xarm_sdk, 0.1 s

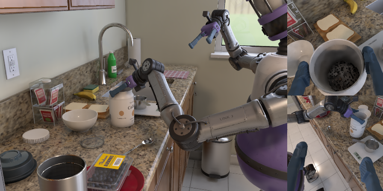R 367 -248 1257, 39 74 -54, 73 -61 -30, 100. L 678 -8 1071, 75 -32 -58, -39 -92 0, 99. Camera 269 1133 1438, 25 -92 -31, -97 -26 -1
right.set_servo_cartesian([366.8, -248.4, 1257.1, -150.8, -51.4, 26.8])
right.set_gripper_position(850)
left.set_servo_cartesian([677.8, -8.0, 1070.5, 179.6, -54.6, -22.9])
left.set_gripper_position(837)

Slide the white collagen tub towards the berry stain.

right.set_servo_cartesian([366.7, -248.3, 1257.2, -150.8, -51.4, 26.8])
left.set_servo_cartesian([676.7, -8.3, 1071.6, 179.5, -54.7, -22.9])
left.set_gripper_position(497)
